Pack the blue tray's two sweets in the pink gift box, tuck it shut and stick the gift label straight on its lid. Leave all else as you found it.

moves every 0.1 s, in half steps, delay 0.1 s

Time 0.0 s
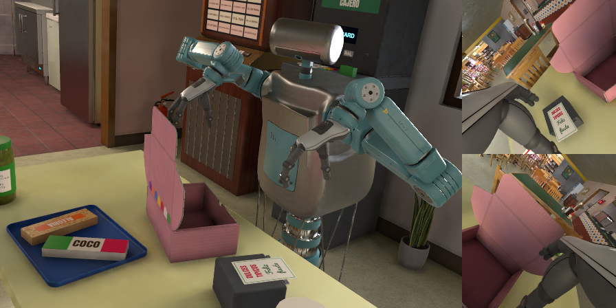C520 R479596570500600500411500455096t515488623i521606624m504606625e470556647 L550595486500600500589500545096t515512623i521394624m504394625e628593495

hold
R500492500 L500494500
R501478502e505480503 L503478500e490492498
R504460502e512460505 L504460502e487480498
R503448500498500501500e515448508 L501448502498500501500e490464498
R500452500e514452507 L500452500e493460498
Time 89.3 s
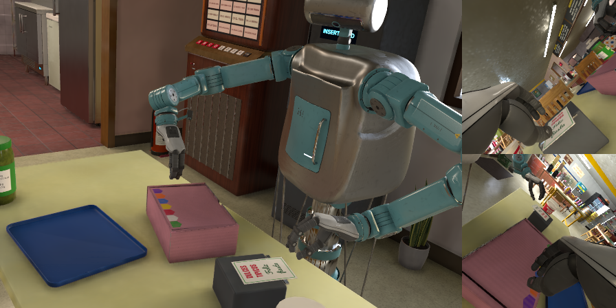C520 R470630557500600500538500408012t515533624i522561626m504560625e487577642 L550636478433571476567571523024t515472624i521434625m504433626e636566464

L500512500
L500522500
L499536498
L495540497
L488534495
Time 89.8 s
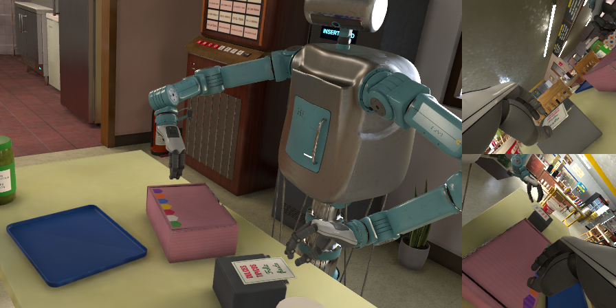C520 R470630557500600500538500408012t515533624i522561626m504560625e487577642 L550642478433571476567571523024t515472624i521434625m504433626e639571467

L481522493
L476512491
L476502491
L482500495
L488500495
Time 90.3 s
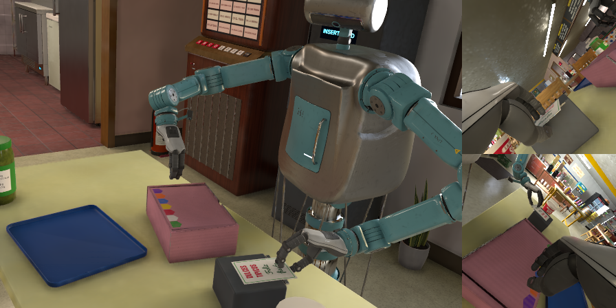C520 R470630557500600500538500408012t515533624i522561626m504560625e487577642 L545646476433571476567571523024t515472624i521434625m504433626e640580470

hold
hold
hold
L500496500t500496500i500503500m500505500
L501494502t500495500i500504500m500506500
L503494500i500504500m500506499
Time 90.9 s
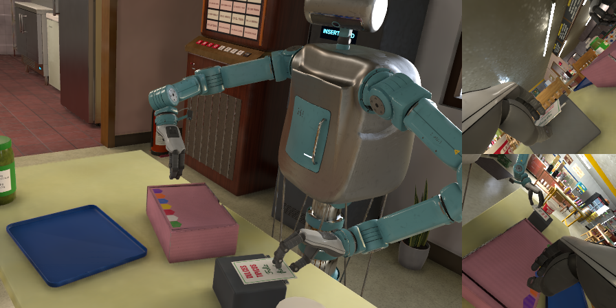C520 R470630557500600500538500408012t515533624i522561626m504560625e487577642 L544646475433571476567571523022t515472624i521435625m504434626e640580470

L504494502t500496500i500505500m500506499
L504494502t500496500i500505500m500505500
L501494502i500505500m500505500
L501494502t500496500i500505500m500505500
L503494500t499496500i500505500m500505500
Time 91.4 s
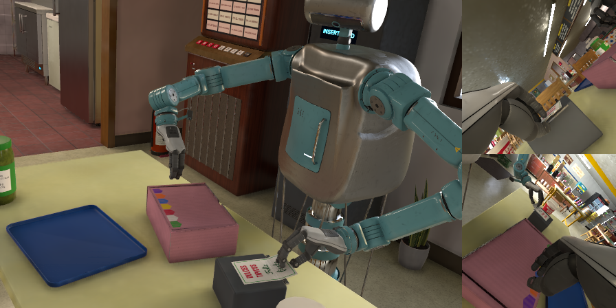C520 R470630557500600500538500408012t515533624i522561626m504560625e487577642 L545644476433571477567571523007t516465624i521442625m504444625e639578469

L503494500t499496500i500505500m500504500
L503492500t500496500i500505500m500501500
Lt500496499i500502499m500502499
Lt501492497i500505497m500504498
L501500502t501487495i499507496m500505497
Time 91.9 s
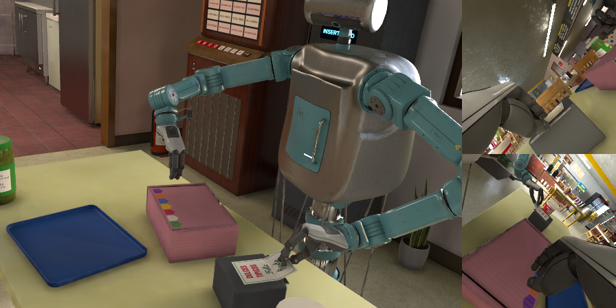C520 R470630557500600500538500408012t515533624i522561626m504560625e487577642 L545643476433571476567571523000t515462625i521447626m504447626e639576468

L501498502t501488495
L501490502t501488496i499509497m501506497
L501480502m501507497
L500464500
L496448498m500505498
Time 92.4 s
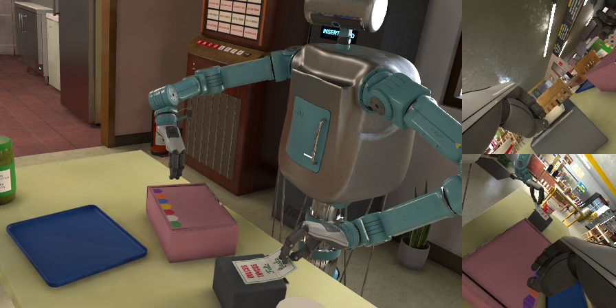C520 R470630557500600500538500408012t515533624i522561626m504560625e487577642 L545641476433571476567571523000t515459624i521448625m504448625e638574467

L495436497
L494430500
L491430505
L484438512
L470452526
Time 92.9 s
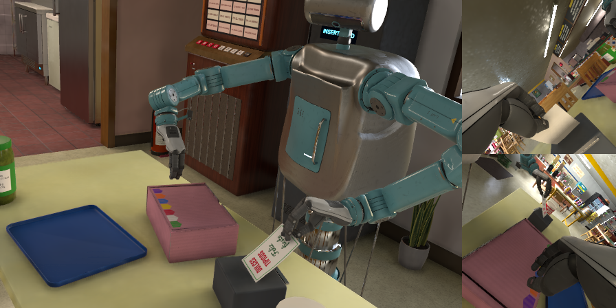C520 R470630557500600500538500408012t515533624i522561626m504560625e487577642 L544624476433571477567571523000t515459624i521448625m504449625e629555460

L456466544
L445482561500498500500
L437492571e549672553
L431496579e513684566
L426496583500500503500e470668569
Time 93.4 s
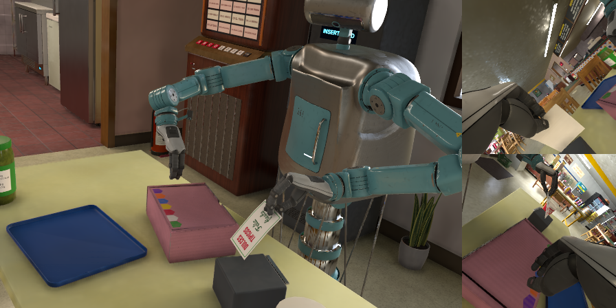C520 R470630557500600500538500408012t515533624i522561626m504560625e487577642 L532617488434571475567570525000t515459624i521448625m504449625e636573466

L426498583e440648571
L426498583500500500500e421624571
L429498583e410602573
L428496582500500500500e407584576
L429496580e405568577
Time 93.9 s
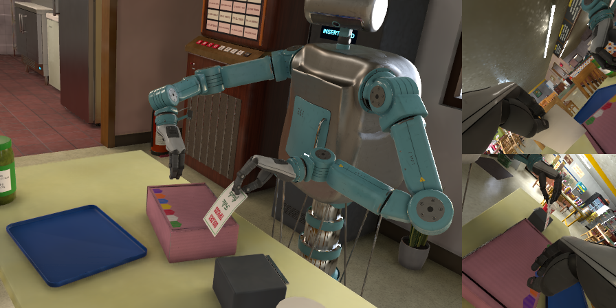C520 R470630557500600500538500408012t515533624i522561626m504560625e487576642 L513616509434571475566571525000t515459624i521448625m504449625e620610484

L429496580500498500500e407554579
L431498582e410540579
L431498579e415526576
L437498574e426516570
L446498563501498502500e436508561
